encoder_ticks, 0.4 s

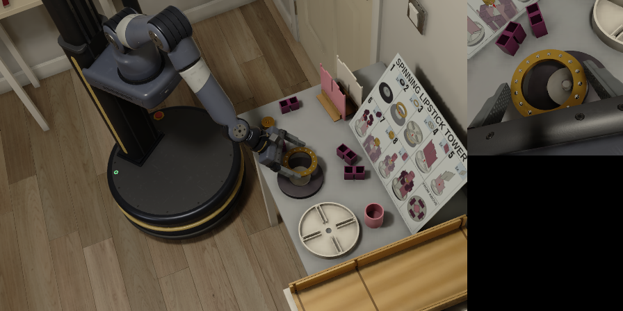R joints 16 60 80 96 28 57, 691 -76 69, 71 28 -65, 36 -93 -1, 101. Torso joints 511. Base. Camera 1237 -880 1636, -39 39 -83, 85 51 -15
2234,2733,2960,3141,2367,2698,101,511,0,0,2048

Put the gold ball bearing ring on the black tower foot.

2260,2770,2914,3110,2379,2716,91,511,0,0,2048
